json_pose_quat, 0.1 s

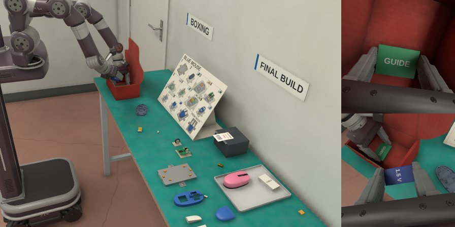R 466 -156 969, 57 51 -64, 66 -75 -1, 51. L 541 2 823, 4 -30 -95, -99 -13 0, 74. Base. Camera 61 -1666 1698, 38 77 -52, 91 -40 6
{"right": {"position": [0.466, -0.156, 0.969], "rotation": [0.153, -0.848, -0.321, -0.394], "gripper": 0.051}, "left": {"position": [0.541, 0.002, 0.823], "rotation": [0.102, 0.741, -0.653, 0.117], "gripper": 0.074}, "base": [0.000, 0.000, 0.000]}

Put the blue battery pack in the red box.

{"right": {"gripper": 0.049}, "left": {"position": [0.542, 0.001, 0.817], "rotation": [0.100, 0.741, -0.653, 0.120], "gripper": 0.089}}
